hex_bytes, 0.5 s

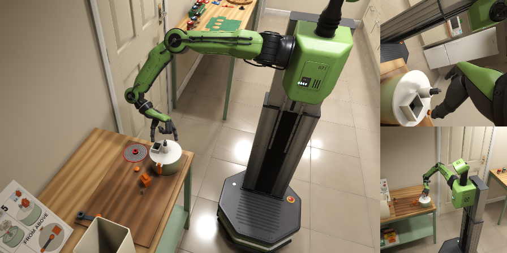R -93 854 817, 10 79 -61, 98 -17 -5, 59, tips 15 -3 124, 15 99 125, 6 44 74, -10 40 66. Base. Camera 1035, 1 69 72, 100 -2 0

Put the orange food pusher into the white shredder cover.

58468294EA8F8A2B5F9718038778018017788097FE7FC7EC8008067F4800800800
